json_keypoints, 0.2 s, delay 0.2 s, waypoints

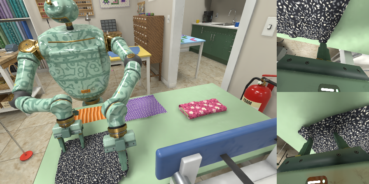R 550 -41 815, 26 -1 -97, 2 100 0, 70. L 728 169 853, 48 0 -88, 0 100 0, 0. Base. Camera 1028 171 1338, -84 19 -51, 25 97 -5
{"right": {"points": [519.7, -40.5, 931.2, 549.7, -86.3, 815.3, 551.3, 3.8, 815.2]}, "left": {"points": [670.9, 169.0, 958.2, 728.0, 178.8, 852.6, 727.9, 158.8, 852.6]}, "base": [0.0, 0.0, 0.000]}

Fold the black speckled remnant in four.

{"right": {"points": [519.8, -40.2, 929.8, 549.6, -86.3, 813.9, 551.1, 3.9, 813.6]}, "left": {"points": [672.3, 169.0, 960.2, 728.1, 179.1, 854.0, 728.1, 159.1, 854.0]}, "base": [0.3, 0.0, 0.000]}
